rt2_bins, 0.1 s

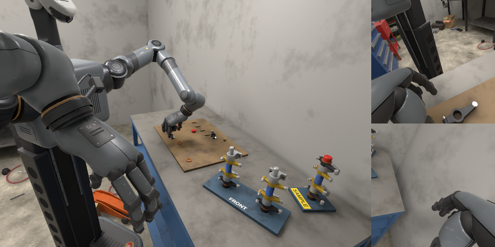R 548 -258 331, 0 0 -100, 100 0 0, 96, tips 17 -13 122, 29 106 123, 6 107 125, -18 107 121. L 276 391 78, -21 26 -94, 64 76 6, 41, tips 17 -7 123, 27 -85 125, 6 -44 75, -13 -41 66. Base. Camera 743 -440 586, -38 81 -44, 90 44 3

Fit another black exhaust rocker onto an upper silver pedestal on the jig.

0 128 128 128 128 128 128 0 128 128 128 128 128 128 128 128 128 128 128 128 124 132 123 128 128 128 166 128 123 128 127 132 128 128 128 128 128 128 128 128 128 128
